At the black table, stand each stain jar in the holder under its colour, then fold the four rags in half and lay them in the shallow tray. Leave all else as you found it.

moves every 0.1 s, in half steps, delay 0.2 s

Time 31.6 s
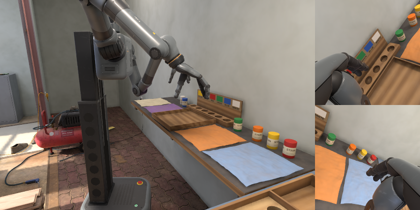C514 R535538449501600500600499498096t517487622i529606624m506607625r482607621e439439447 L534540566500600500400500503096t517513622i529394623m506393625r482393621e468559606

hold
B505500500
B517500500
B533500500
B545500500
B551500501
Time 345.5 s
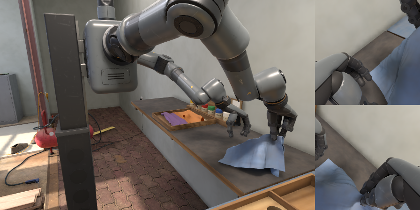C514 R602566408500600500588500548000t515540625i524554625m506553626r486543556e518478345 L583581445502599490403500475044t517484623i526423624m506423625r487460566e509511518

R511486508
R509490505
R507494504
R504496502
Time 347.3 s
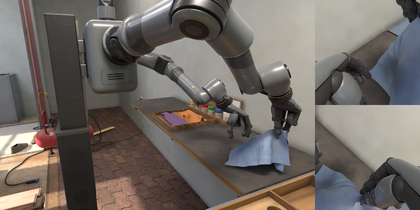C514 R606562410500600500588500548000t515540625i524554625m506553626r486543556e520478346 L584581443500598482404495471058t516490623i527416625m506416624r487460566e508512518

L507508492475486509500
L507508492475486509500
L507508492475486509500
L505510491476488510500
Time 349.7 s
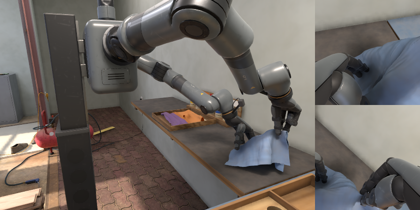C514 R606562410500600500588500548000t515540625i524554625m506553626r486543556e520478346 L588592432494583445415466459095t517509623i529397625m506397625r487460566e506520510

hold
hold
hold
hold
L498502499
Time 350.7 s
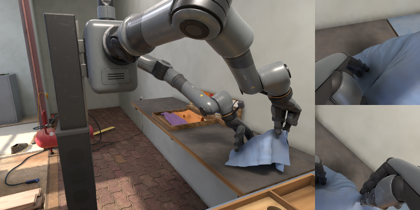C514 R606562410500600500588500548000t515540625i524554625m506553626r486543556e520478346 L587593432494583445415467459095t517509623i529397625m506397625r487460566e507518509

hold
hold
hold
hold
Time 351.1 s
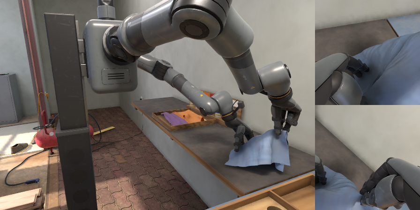C514 R606562410500600500588500548000t515540625i524554625m506553626r486543556e520478346 L587594432494583445415467459095t517509623i529397625m506397625r487460566e507518509

L498502499
L495504497e502494501
Le504492502
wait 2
Lm500501500
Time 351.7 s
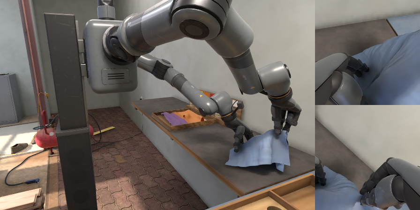C514 R606562410500600500588500548000t515540625i524554625m506553626r486543556e520478346 L587594432494583445415467459096t517509623i529397625m506396625r487460566e507517509

hold
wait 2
L493502496
L488500493m500502500
L484500491
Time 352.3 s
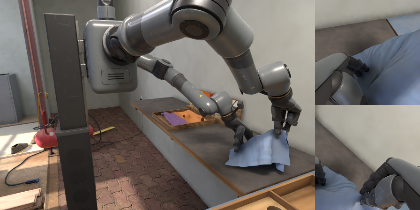C514 R606562410500600500588500548000t515540625i524554625m506553626r486543556e520478346 L587594432494584445415467459096t517509623i529397625m506396624r487460566e507517509

L486502492
L488500493
L486500492m500501501
L486500492
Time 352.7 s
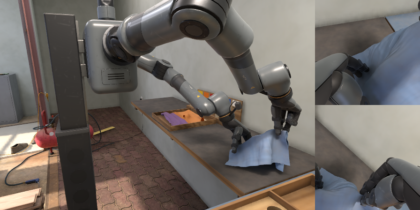C514 R606562410500600500588500548000t515540625i524554625m506553626r486543556e520478346 L584594430494584445415467458095t517509623i529397625m506397624r487460566e507517510

L486500492
L486502492
L486502492
L486502492
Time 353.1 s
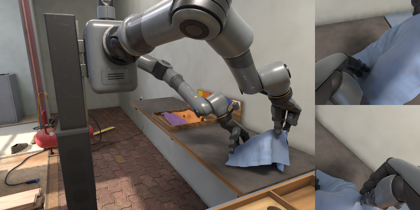C514 R606562410500600500588500548000t515540625i524554625m506553626r486543556e520478346 L581594428494584445415467458096t517509623i529397625m506396625r487460566e507518511

L488502493
L491502495
L495502497
Lm500503500
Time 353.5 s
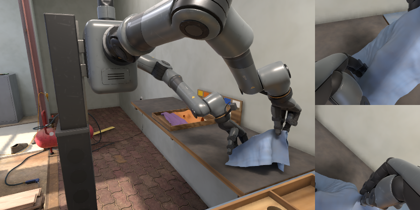C514 R606562410500600500588500548000t515540625i524554625m506553626r486543556e520478346 L578594427495584445415467458096t517509623i529397625m506396625r487460566e506518512

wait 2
L501498498t500492501i499505500m500505500
Lm500506500
L502494501497502501500i500505500m500505500
L504492502t500496500i500504500m500505500
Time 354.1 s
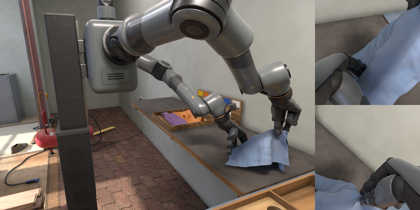C514 R606562410500600500588500548000t515540625i524554625m506553626r486543556e520478346 L578594427494584445415467459092t517508623i529399625m506399624r487460566e506519512

L505492503t500496500i500505500m500505500
L505492503t500496500m500505500
L505494503t500496500i500504500m500505500
L505494503t500496500i500504500m500505500
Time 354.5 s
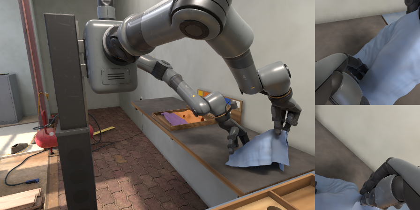C514 R606562410500600500588500548000t515540625i524554625m506553626r486543556e520478346 L579593427493583444415466460077t517500624i528406625m506406624r487460566e506518512

L507494504t500496500i500505500m500505500e505488498
L506496506t500496500i500504500m500505500
L506498506t500496500i500504500m500505500
L505498503t500496500i500505500m500505500
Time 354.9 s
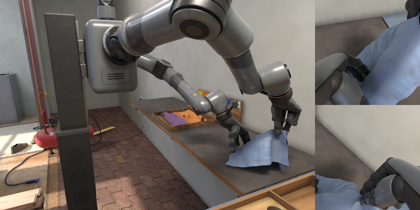C514 R606562410500600500588500548000t515540625i524554625m506553626r486543556e520478346 L580591428493583444415466460067t517495624i527411625m506412624r487460566e507517512

L504498502t500496500m500505500
L502498501t500496500i500505500m500505500
Lt500496500i500505500m500505500
Lt500496500i500505500m500505500
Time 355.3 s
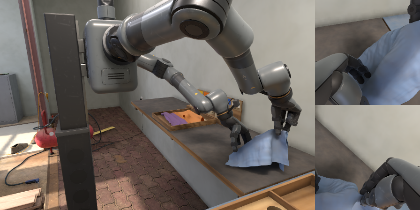C514 R606562410500600500588500548000t515540625i524554625m506553626r486543556e520478346 L581591428493583444415466460056t517490624i527417625m506418624r487460566e507516512

Lt500496500i500505500m500505500
Lt500496500i500505500m500505500
Lt500496500i500505500m500505500
Lt500496500i499505500m500505500
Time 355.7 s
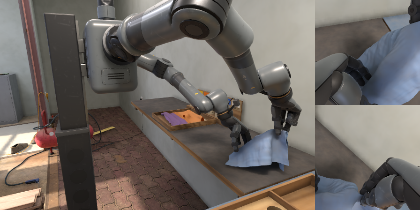C514 R606562410500600500588500548000t515540625i524554625m506553626r486543556e520478346 L582591428493583444415466460047t517486624i526422625m506424624r487460566e507516512

Lt500496500i499505500m500505500
Lt500495500i499505500m500505500
Lt500495500i499506500m500505500
Lt500495500i499506500m500505500
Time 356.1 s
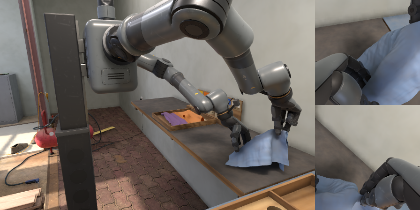C514 R606562410500600500588500548000t515540625i524554625m506553626r486543556e520478346 L581591428493583444415466460036t517482624i526428625m506430624r487460566e507516512

Lt500495500i499506500m500505500
Lt500495500i499506500m500505500
Lt500495500i499506500m500505500
Lt500495500i499506500m500505500
